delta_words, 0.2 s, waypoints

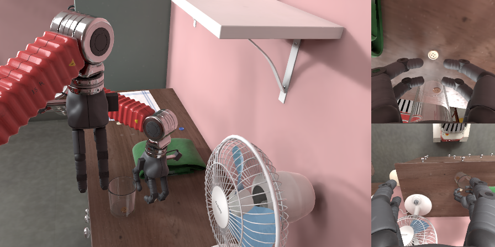R -147 395 513, 0 100 0, -29 0 96, 126, tips 18 -74 147, 18 74 147, -18 74 147, -18 -74 147. L -50 688 738, -10 99 -7, 53 0 -85, 31, tips 18 24 131, 18 -24 131, -18 -23 131, -18 23 131. Camera 716, 5 51 86, 100 -9 0

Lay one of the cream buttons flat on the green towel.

R down 1i500500500m500500500 L down 1 close 1t500500500i500500500m500500500r500500500
